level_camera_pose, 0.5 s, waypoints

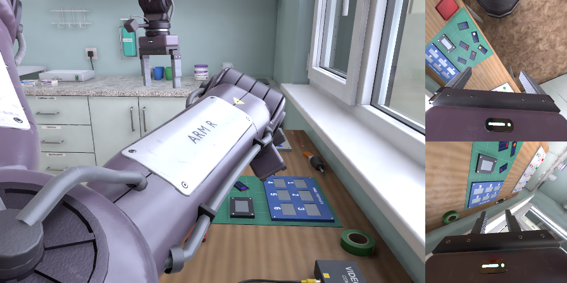R 101 235 574, 32 56 77, -43 -64 64, 41. L -139 147 893, 3 100 -6, -76 6 65, 110. Camera 417, 0 33 94, 100 0 0
R525559394532556577457436564041 L465537473503600494424506565110

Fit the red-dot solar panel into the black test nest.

R520559406552549570508416553041 L465537474503600494424507564110
